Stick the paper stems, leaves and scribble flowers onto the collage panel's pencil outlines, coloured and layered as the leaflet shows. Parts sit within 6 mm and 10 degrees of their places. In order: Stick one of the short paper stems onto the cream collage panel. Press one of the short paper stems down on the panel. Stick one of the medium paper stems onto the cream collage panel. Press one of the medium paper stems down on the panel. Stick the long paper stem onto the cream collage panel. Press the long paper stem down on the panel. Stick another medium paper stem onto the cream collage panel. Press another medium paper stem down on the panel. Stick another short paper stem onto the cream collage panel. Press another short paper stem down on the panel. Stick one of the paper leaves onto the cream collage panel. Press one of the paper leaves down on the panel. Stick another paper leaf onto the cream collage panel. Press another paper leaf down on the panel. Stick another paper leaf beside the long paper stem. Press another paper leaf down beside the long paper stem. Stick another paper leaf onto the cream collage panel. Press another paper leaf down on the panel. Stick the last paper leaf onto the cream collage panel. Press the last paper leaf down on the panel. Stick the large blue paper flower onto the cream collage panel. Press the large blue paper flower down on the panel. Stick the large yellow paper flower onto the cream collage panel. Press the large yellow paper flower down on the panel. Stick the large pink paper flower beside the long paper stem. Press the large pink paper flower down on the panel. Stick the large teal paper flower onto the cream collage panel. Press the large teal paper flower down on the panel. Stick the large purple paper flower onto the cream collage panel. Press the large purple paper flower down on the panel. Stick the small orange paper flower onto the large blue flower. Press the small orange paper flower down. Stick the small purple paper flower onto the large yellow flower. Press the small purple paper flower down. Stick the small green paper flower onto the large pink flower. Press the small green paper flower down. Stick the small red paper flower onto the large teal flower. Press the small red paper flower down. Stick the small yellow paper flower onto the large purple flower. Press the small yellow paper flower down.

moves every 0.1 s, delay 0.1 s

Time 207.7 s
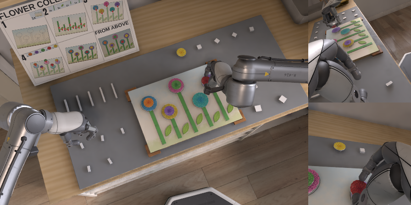C571 R544753351471596503509499600013t516530622i518572624m507547576r489545567e644700326 L445732295512596474409500459009t517467622i518431624m507453580r489457571e405684214

R492512469500502500500
R496513482
R498512491499501500500
R500509497
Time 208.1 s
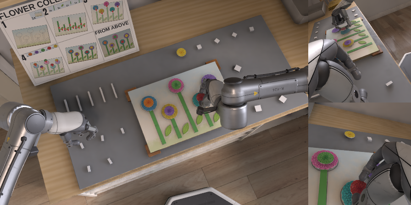C571 R540757338472596504512499599013t516530622i518572624m507547576r489545567e637703328 L444732295512596474409500459009t517467622i518431624m507453580r489457571e405684215

R501505499
hold
hold
Rt500501500i500499500
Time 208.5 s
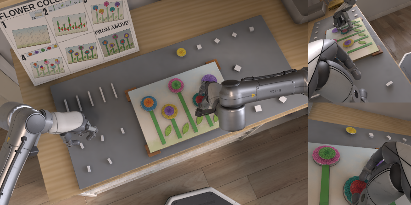C571 R540760337472596503512500599013t516530622i518572623m507547576r489545567e636704328 L445732295512596474409500459009t517467622i518431624m507453580r489457571e405684214

Rt500499500i500499500
Ri500501500
Rt500499500
Rt500498500i500502500
Ri500502500
Rt499495500i499504500
Rt499496500i499502500
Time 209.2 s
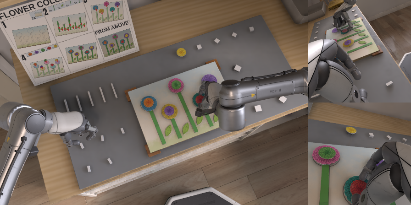C571 R540760338472596503512500599015t516529622i518574623m507547576r489545567e636704328 L444732295512596474409500459009t517467622i518431624m507453580r489457571e405684214

Rm500500502r500500502
Rm500500503r500499503
R501498499m500500503r500499503
R501494499i500501500m500500502r500499502
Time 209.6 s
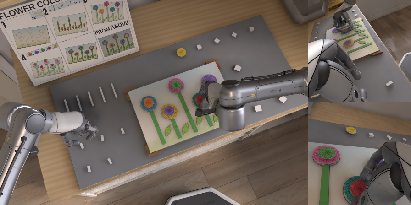C571 R540760338472596503512500599020t515525622i517576623m507547577r489544568e636704328 L445732295512596474409500459009t517467622i518431624m507453580r489457571e405684214

R501493505m500500502r500500502
R502496515
R502500518r500500501
R502503511
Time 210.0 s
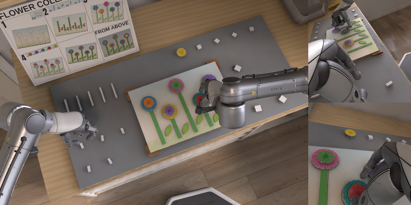C571 R540758340472596503512500599020t515525622i517577623m507547580r489544571e637703328 L444732295512596474409500459009t517467622i518431624m507453580r489457571e405684214

R501505502
R501505499
hold
R501504500
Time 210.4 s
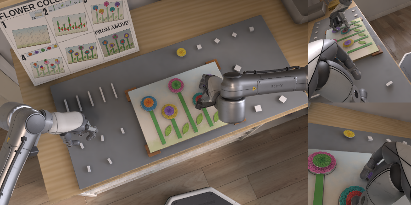C571 R540759343472596503512500599020t516525621i517577623m507547580r489544571e638704328 L445732295512596474409500459009t517467622i518431624m507453580r489457571e405684214

hold
Rt500499502
hold
R501501499
R501496500t500499503
R499489505
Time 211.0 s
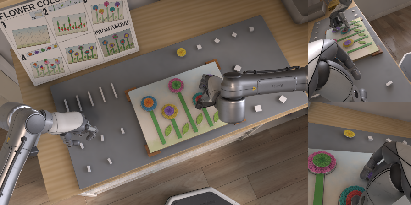C571 R540759343472596503512501599020t516525622i517577623m507547580r489544571e638704328 L444732295512596474409500459009t517467622i518431624m507453580r489457571e405684215

R495482513501501500500
R491481524t500500499
R487486536500501500500
R485492545500501500500
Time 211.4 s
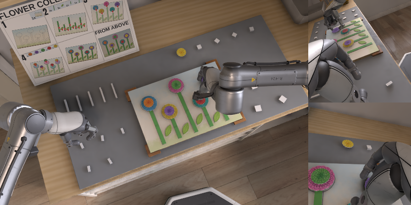C571 R537753350472596503513500599021t515524623i517577623m507547580r489544571e636701328 L444732295512596474409500459009t517467622i518431624m507453580r489457571e405684214

R484496548
R484499548501501501500
R484499548502502501500
R484501546
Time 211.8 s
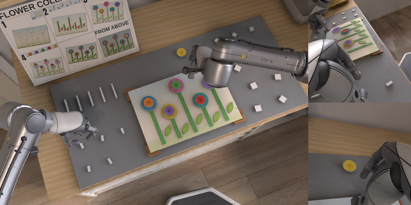C571 R531752370473596503515501599021t515524622i517577623m507547580r489544571e629701330 L444732295512596474409500459009t517467622i518431624m507453580r489457571e405684214

R485503542
R490507533501501501500
R495509520
R498508508
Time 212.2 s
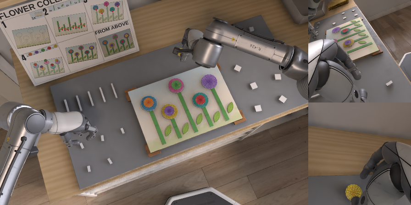C571 R525754386472596504516501599021t515524622i517577623m507547580r489544571e619702331 L444732295512596474409500459009t517467622i518431624m507453580r489457571e405684214

R500505502501501500500
R501501499
hold
hold
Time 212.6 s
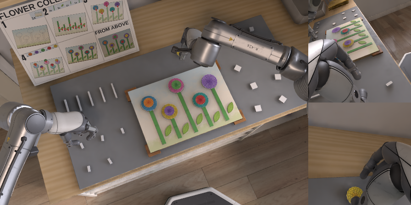C571 R525756387473596505517500599021t515524622i517577623m507547580r489544571e618704331 L444732295512596474409500459009t517467622i518431624m507453580r489457571e405684214

R501504499
R501509498
R501512498501500501500
R501510499
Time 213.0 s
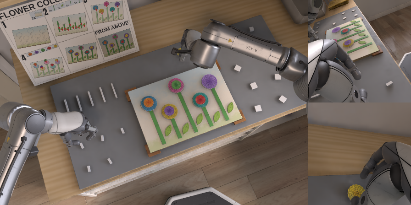C571 R525759387473596505517500599021t515524622i517577623m507547580r489544571e618705331 L444732295512596474409500459009t517467622i518431624m507453580r489457571e405684214

R501508499
R501505499
R501503499
hold
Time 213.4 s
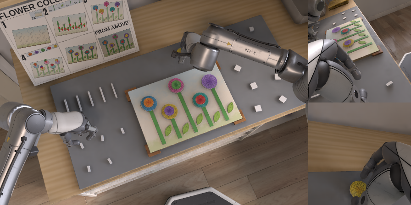C571 R524762387472596505517499599021t515524622i517577623m507547580r489544571e618707331 L444732295512596474409500459009t517467622i518431624m507453580r489457571e405684214

hold
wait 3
R502498500
hold
hold
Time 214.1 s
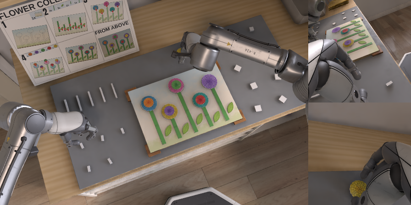C571 R525762387472596506517499599021t515524622i517577623m507547580r489544571e618707331 L444732295512596474409500459009t517467622i518431624m507453580r489457571e405684214

hold
Rt500504500i500497500
Rt501505500i501495500
Rt501505500
Rt501505499i501495500
Rt500500499i500495500
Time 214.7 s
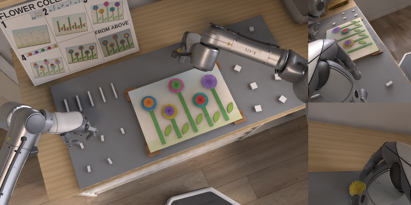C571 R525762387472596506517499599015t516528623i518573623m507547580r489544571e618707331 L444732295512596474409500459009t517467622i518431624m507453580r489457571e405684214

hold
Rt500503500i500498499m500500499r500500499
Rt500505500m500500497r500500497
R501498499m500500496
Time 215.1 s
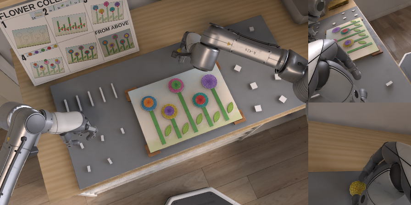C571 R525762387472596506517499599014t516528622i518570624m507547580r489543571e618707331 L444732295512596474409500459009t517467622i518431624m507453580r489457571e405684214

R501495499i500498499r500500497e498503500
R501493499t500503499i500496499m500500497r500500497
Ri501496499
hold
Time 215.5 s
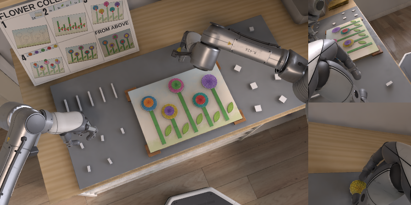C571 R525761387472596505517499599013t516530623i518572624m507547576r489544567e618707331 L445732295512596474409500459009t517467622i518431624m507453580r489457571e405684214

hold
R502492498
R505484495m500501499r500501499
R512480486500501500500i500497499r500501500
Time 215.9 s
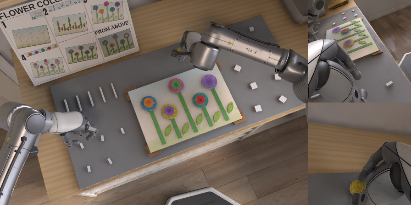C571 R525760387472596505517499599013t516530622i518572624m507547575r489544566e618706331 L444732295512596474409500459009t517467622i518431624m507453580r489457571e405684214

R520483476
R525487470t500502500m500500501
R527493468499501500500
R527497467r500500501
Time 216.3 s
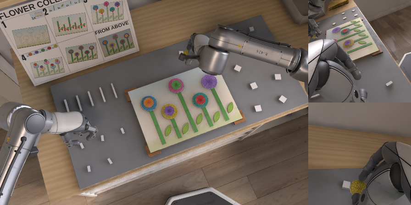C571 R531753379472596506518499598014t516530622i518572624m507548574r489545566e627702330 L445732295512596474409500459009t517467622i518431624m507453580r489457571e405684214

R527499467t500502499
R528502466
R527504467499501500500t500502499
R524508472t500502499
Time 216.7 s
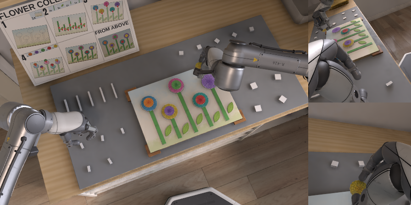C571 R542753365472596506519499598014t516529622i518572624m507547575r489545567e638700328 L444732295512596474409500459009t517467622i518431624m507453580r489457571e405684214

R519511478499501499500
R512514486
R505512493
R502509497
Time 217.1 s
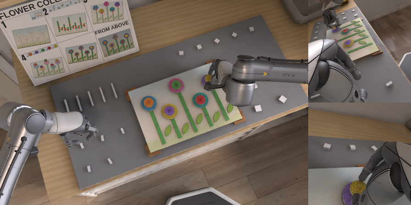C571 R549757356472596507520499598014t516529622i518572624m507547575r489545567e645701325 L445732295512596474409500459009t517467622i518431624m507453580r489457571e405684214

R501505498
hold
hold
hold
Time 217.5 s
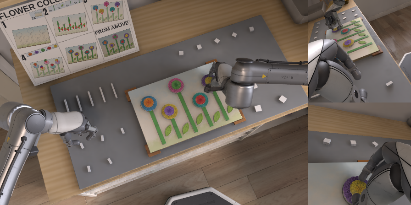C571 R549759356472596506520500598014t516529622i518572624m507547575r489545567e645703325 L445732295512596474409500459009t517467622i518431624m507453580r489457571e405684214

hold
R501500499
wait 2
Rt500501500i500499499
Rt500499500i500499500
Ri500501500
hold
Rt500498500i500502500
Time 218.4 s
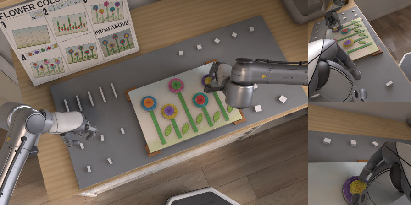C571 R549760356472596506520500598014t516529622i518572624m507547575r489545567e645703325 L444732295512596474409500459009t517467622i518431624m507453580r489457571e405684214

Ri500502500
Rt499496500i499504500
Rm500500501r500500501
Rm500500503r500499503
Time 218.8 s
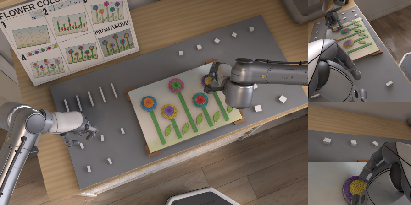C571 R549760356472596506520500598018t516526622i517575624m507547575r489545567e645703325 L444732295512596474409500459009t517467622i518431624m507453580r489457571e405684214

Rm500500504r500499503
R501498500m500500504r500499503
R501495500
R502494505
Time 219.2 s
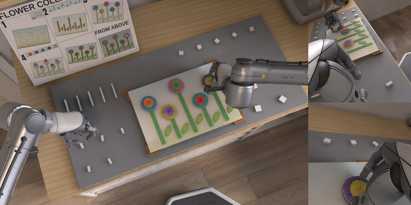C571 R549759356472596506520500598021t515525622i517577624m507547579r489543570e645703325 L444732295512596474409500459009t517467622i518431624m507453580r489457571e405684214

R503496514
R503500517
R502503510
R501505502
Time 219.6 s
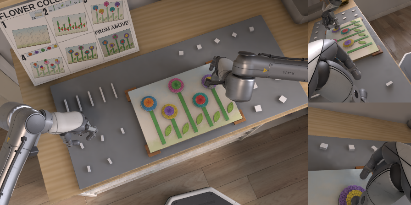C571 R550759361472596506520500598021t515525622i517577624m507547580r489543571e646702325 L445732295512596474409500459009t517467622i518431624m507453580r489457571e405684214

R501504499
R501504499
hold
Rt500499502
hold
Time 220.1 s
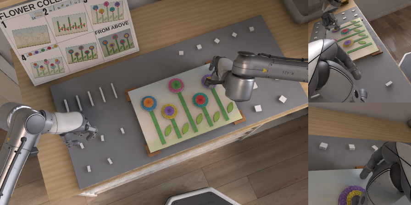C571 R550759361472596506520500598020t516525621i517577624m507547580r489543571e646703325 L445732295512596474409500459009t517467622i518431624m507453580r489457571e405684214

hold
R501498499t499498503
R501492499
R502481499500499500500
R504469498501497500500t500499500
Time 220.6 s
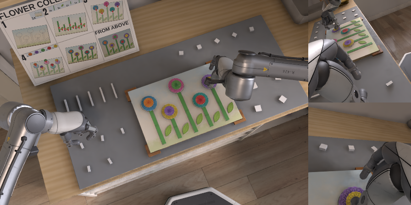C571 R550758361472596505520500598022t515524624i517577624m507547580r489543571e646702325 L444732295512596474409500459009t517467622i518431624m507453580r489457571e405684215

R512460495501496500500t500501499
R521457492500495500500
R532463488499495501500t500501499
R540470484500495501500
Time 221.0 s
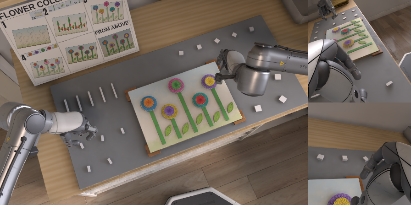C571 R555742359472596505514499599021t515524623i517577624m507547580r489543571e651694322 L444732295512596474409500459009t517467622i518431624m507453580r489457571e405684214

R547480482500495500500
R550485480499495500500
R551488480499495500500
R551489480499495500500
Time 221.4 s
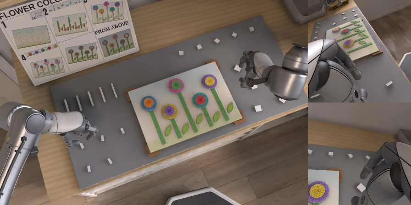C571 R574734351471596503507499600021t515525622i517577624m507547580r489543571e670688310 L445732295512596474409500459009t517467622i518431624m507453580r489457571e405684214

R547490482499495500500
R541491484499495500500
R530493488500495500500
R520495492
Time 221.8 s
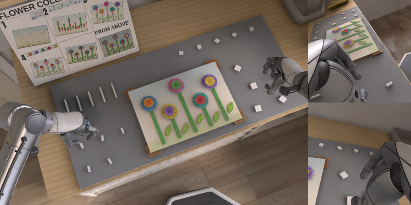C571 R591730344471596501500499600021t515525622i517577624m507547580r489543571e687683292 L445732295512596474409500459009t517467622i518431624m507453580r489457571e405684214

R510498496499498500500
hold
hold
hold
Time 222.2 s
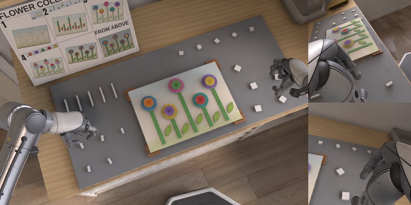C571 R595730343471596499498500600021t515525622i517577624m507547580r489543571e692682285 L445732295512596474409500459009t517467622i518431624m507453580r489457571e405684215

hold
hold
hold
hold
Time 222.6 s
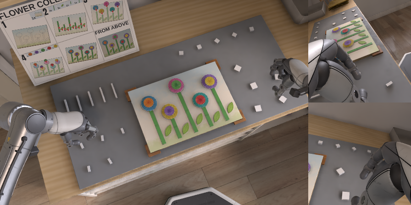C571 R595730343471596499498500600021t515525622i517577624m507547580r489543571e692682285 L445732295512596474409500459009t517467622i518431624m507453580r489457571e405684215

hold
hold
hold
hold
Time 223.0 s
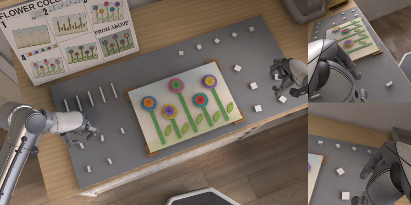C571 R595730343471596499498500600021t515525622i517577624m507547580r489543571e692682285 L445732295512596474409500459009t517467622i518431624m507453580r489457571e405684215

done
